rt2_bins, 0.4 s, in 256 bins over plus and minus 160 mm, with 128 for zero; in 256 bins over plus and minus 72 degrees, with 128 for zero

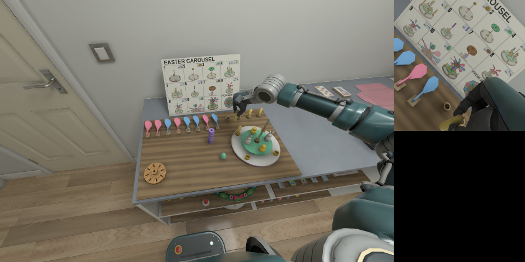R 580 -273 143, 0 -1 -100, 98 21 0, 1, tips 15 35 124, 16 59 125, 6 44 66, -10 40 58, -21 41 53. Base. Camera 128 -16 620, 61 -9 -79, -15 -99 0

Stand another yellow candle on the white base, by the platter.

0 50 134 128 128 128 123 254 129 129 127 128 128 128 128 129 127 128 128 128 128 128 128 128 128 128
